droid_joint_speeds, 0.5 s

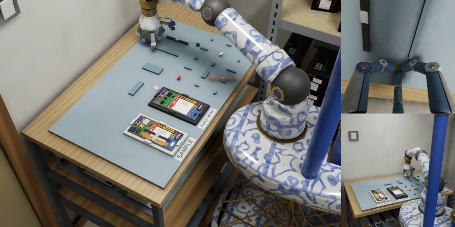R joints 30 69 19 37 -18 75 -82, 649 -266 13, 0 0 -100, 45 90 0, 11, tips 0 -13 133, 12 7 132, -11 7 133. Torso joints 485. Base. Camera -15 966 1120, 29 -61 -74, -91 -40 -3

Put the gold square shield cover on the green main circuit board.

[0.00, -0.02, 0.00, 0.00, 0.00, 0.02, 0.00, 0.95, 0.000, 0.000, 0.000, -0.003, -0.001, -0.002, 0.002, -0.001, -0.001, 0.000, 0.000, 0.000, 0.000]
